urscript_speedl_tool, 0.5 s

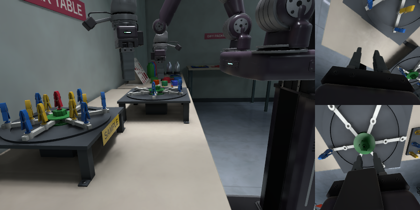R 13 109 931, -1 100 -2, 7 2 100, 34. L -84 57 526, 1 100 0, -29 0 96, 36. Base. Camera 291, -1 27 96, 100 3 0

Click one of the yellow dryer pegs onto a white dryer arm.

speedl(in_tool([-0.037, 0.238, 0.048, -0.01, -0.01, 0.02]), a=5) # right
rq_move(164) # right
speedl(in_tool([0.000, 0.001, 0.000, 0.00, 0.00, 0.00]), a=5) # left
rq_move(156) # left
set_base([0.000, 0.000, 0.000])
